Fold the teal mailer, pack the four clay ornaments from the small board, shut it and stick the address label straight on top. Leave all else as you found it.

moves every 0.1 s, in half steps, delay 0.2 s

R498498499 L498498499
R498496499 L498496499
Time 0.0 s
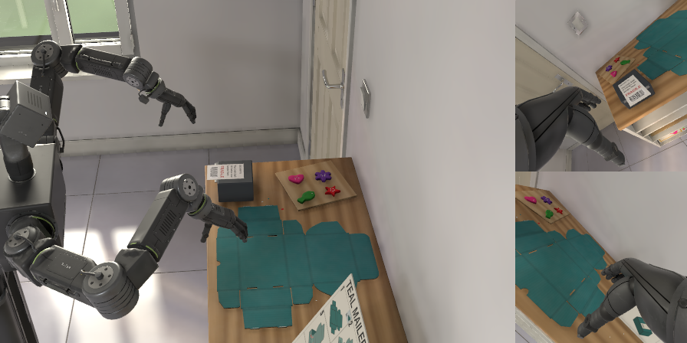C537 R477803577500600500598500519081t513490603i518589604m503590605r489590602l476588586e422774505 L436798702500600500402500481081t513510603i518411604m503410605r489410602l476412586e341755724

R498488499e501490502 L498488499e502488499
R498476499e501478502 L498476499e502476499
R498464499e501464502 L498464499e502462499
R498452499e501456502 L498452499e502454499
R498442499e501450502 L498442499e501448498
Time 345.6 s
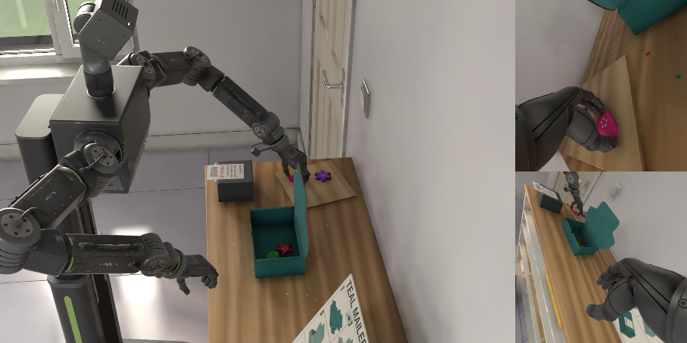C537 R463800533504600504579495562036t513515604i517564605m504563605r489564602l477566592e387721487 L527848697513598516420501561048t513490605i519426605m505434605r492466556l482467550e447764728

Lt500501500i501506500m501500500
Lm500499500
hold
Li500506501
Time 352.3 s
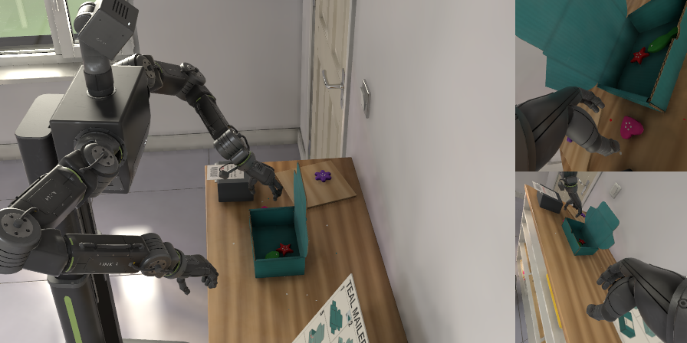C537 R463800533504600504579495562036t513515604i517564605m504563605r489564602l477566592e387721487 L502837659506598520406500533059t513496605i520425605m505425605r492466555l482467550e442777723

L496558501e498520486
L498546501e499516488
L498528501e498510492
hold
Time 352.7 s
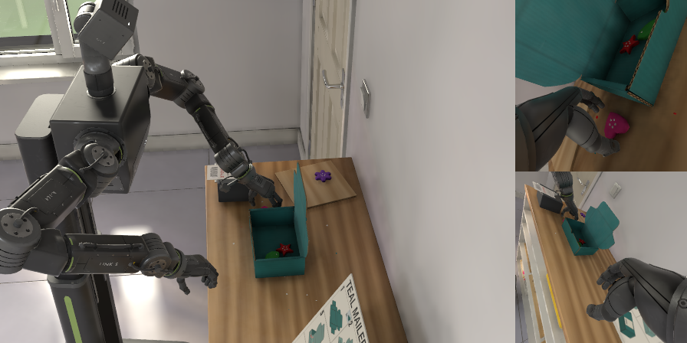C537 R463800533504600504579495562036t513515604i517564605m504563605r489564602l477566592e387721487 L502849659506598520406499533059t513496605i520425605m505425605r492466555l482467550e441781721

Li500499500
hold
hold
Lt500495500i501505500m500505500
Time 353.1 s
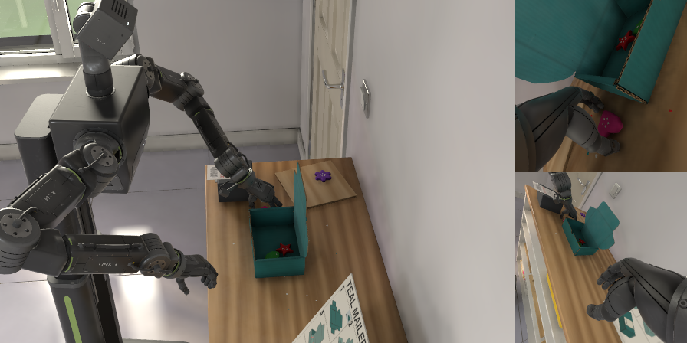C537 R463800533504600504579495562036t513515604i517564605m504563605r489564602l477566592e387721487 L502850659507598519406501533059t513496605i519425605m505425605r492466555l482467550e441782720

Li501505500
Li501506500m500505500
Lt500496500m500505500
Lt500496500i500506500m500505500
Lt500496500m500505500
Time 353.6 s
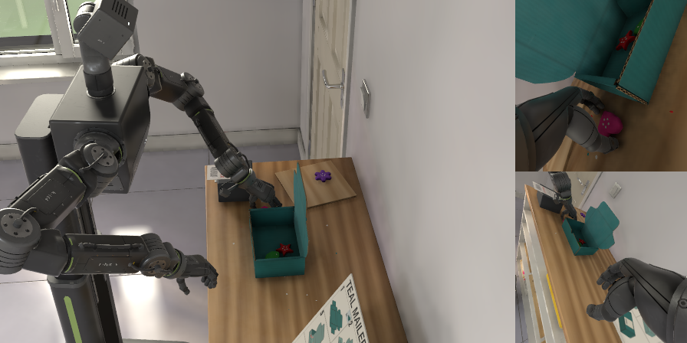C537 R463800533504600504579495562036t513515604i517564605m504563605r489564602l477566592e387721487 L502850659507598519406501533051t513492605i519427605m505430605r492466555l482467550e441782720

Lt500496500m500505500
Lt500496500m500505500
Lt500496500m500505500
Lt500496500m500506500
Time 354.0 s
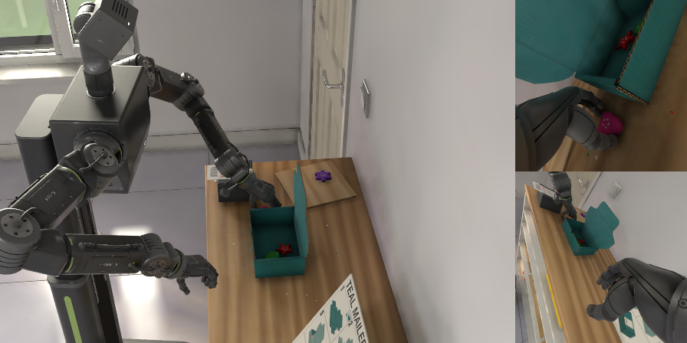C537 R463800533504600504579495562036t513515604i517564605m504563605r489564602l477566592e387721487 L503850659507598519406501533043t513487605i519427605m505436606r492466555l482467550e441782720

Lt500496500i501502501m500506500
Lt500496500m500506500
Lt500496500m500506500
Lt500497499i500503500m500502499
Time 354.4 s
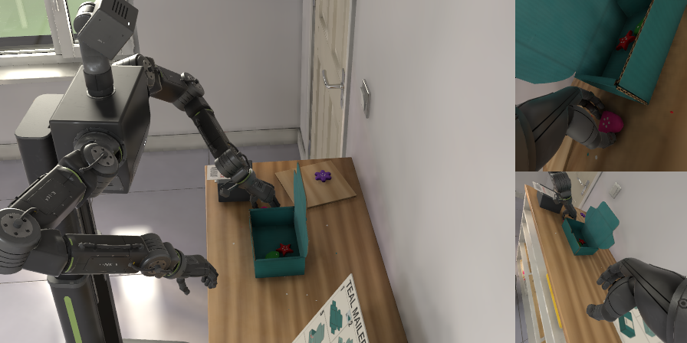C537 R463800533504600504579495562036t513515604i517564605m504563605r489564602l477566592e387721487 L502850659507598519406501533037t513484605i519427605m505442606r492466555l482467550e441782720

Lt500491498i500507500m500504498r500500498l500500498
Lt501485496i500510499m500506496
Lt501485497i500511500m500508497r500500497
Lm500510496l501500498
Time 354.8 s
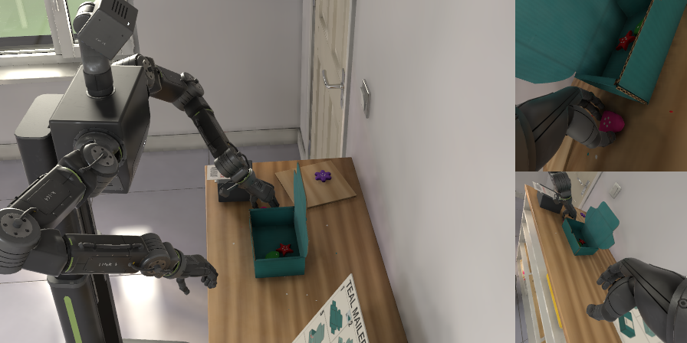C537 R463800533504600504579495562036t513515604i517564605m504563605r489564602l477566592e387721487 L502850659507598519406501533034t513481604i519427605m505443606r492466554l482467549e441782720

Lt499488497i500508500m499513496r500500498
Lt499488497i500508499m499514495r500500498l501500498
Lr500500498l500500498
Lt499487496r500500498
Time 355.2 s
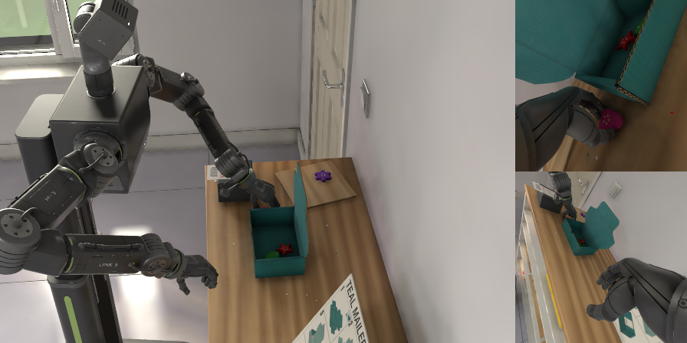C537 R463800533504600504579495562036t513515604i517564605m504563605r489564602l477566592e387721487 L503850659508598519406501533029t514478604i519432605m505442606r492466552l483467547e441782720

L497492503
L497468503t498486496i501504500r500500498l500500498
L498438499502506499500
L500414492500518500500
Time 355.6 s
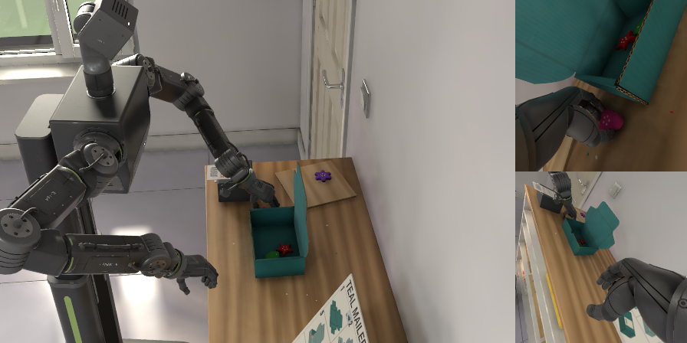C537 R463800533504600504579495562036t513515604i517564605m504563605r489564602l477566592e387721487 L502850659507598519406500533028t514480604i519435605m504444606r492467550l482467545e441781721

L501412483500530500500
L505418474500536500500t500485496r500499499l500499499
L505436461500540500500
L505456446500542500500
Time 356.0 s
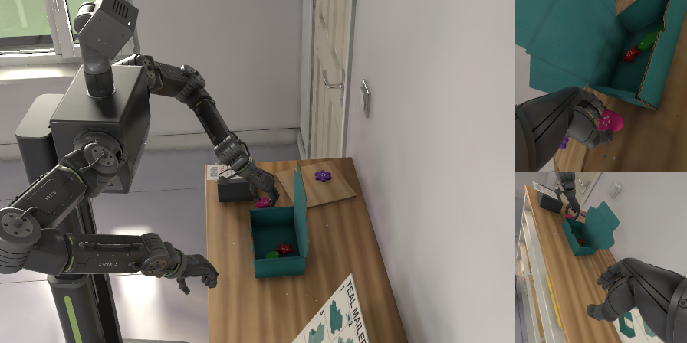C537 R463800533504600504579495562036t513515604i517564605m504563605r489564602l477566592e387721487 L503836657509598519410500544028t513480604i520435605m504444606r492467548l482467544e443774725

L504474426500542500500
L503486408500542500500i499502500r500499499l500499500e550516458
L500496392498540501500
L499504382498538501500
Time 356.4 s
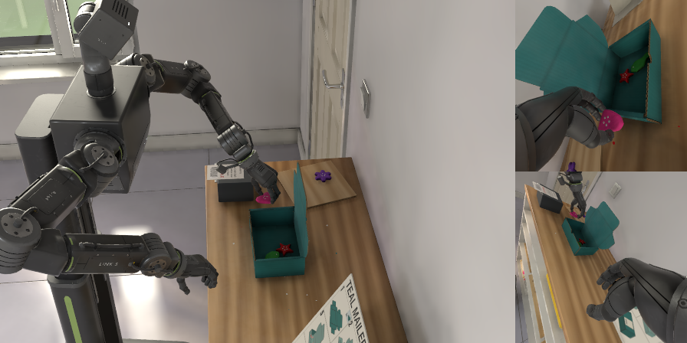C537 R463800533504600503579495562036t513515604i517564605m504563605r489564602l477566592e387721487 L504829649513598517422500562028t513480604i520435605m504444606r492466548l482466543e448773723

L496524393498530501500
L496554422500522500500
L496578457
L497588484
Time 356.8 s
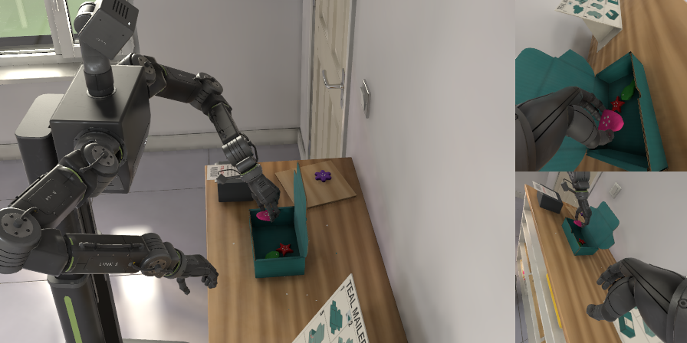C537 R463800533504600503579495562036t513515604i517564605m504563605r489564602l477566592e387721487 L505831627516598513439500579028t513479604i519435605m504444606r492465547l482465543e458781709

L498580499
L497566503
L497544503
L497524503
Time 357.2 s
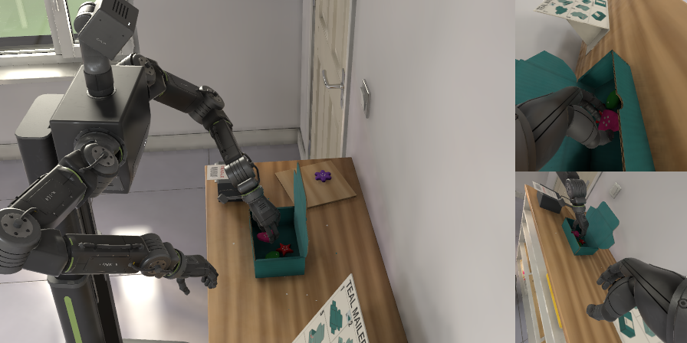C537 R463800533504600504579495562036t513515604i517564605m504563605r489564602l477566592e387721487 L505845623517598513442499582028t513479604i519435605m504444606r492465547l482465543e456787705

hold
hold
hold
Lt500493499i500501500m500506498
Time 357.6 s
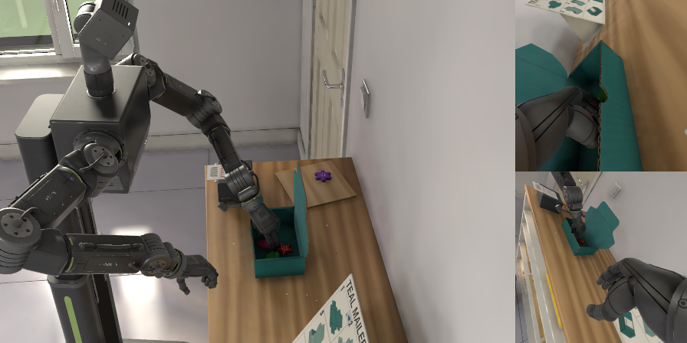C537 R463800533504600504579495562036t513515604i517564605m504563605r489564602l477566592e387721487 L504850623517598512442500582028t513479604i519435605m504444606r492465547l482465543e455788704

Lt500501500i501500500m500501500
Li500499500m500499500
Lt500501500i500498500m500498500
Lt500501500i500497500m500498500
